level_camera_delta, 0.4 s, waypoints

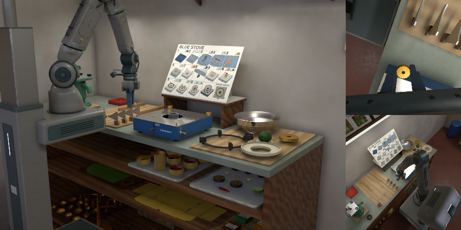R -207 382 1826, 0 100 0, 22 0 98, 24. Base. Camera 508, 0 23 97, 100 0 0

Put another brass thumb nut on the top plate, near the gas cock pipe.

R519508446500464501476 B500500500
